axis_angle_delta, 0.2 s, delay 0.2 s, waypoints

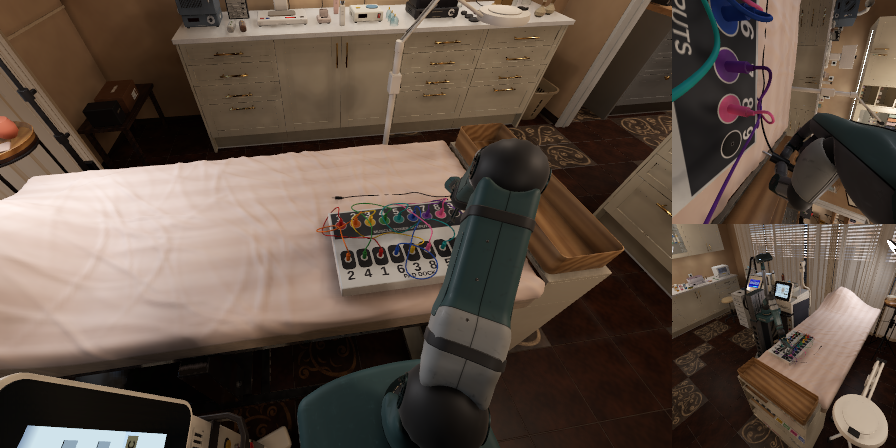R 632 -421 116, 14 -75 -65, 98 19 0, 1, tips 18 34 106, 19 55 108, 7 45 63. Base. Head -12 49. Camera 16 156 798, 64 -14 -75, -21 -98 0

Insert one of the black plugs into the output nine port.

position: -0.5 0.0 -1.4; gripper: 0.0; thumb: 0.1 1.1 -0.6; index: 0.2 -1.0 -0.6; middle: 0.0 0.0 0.0
base: 0.0 0.0 0.0
head: 0.0 -0.6
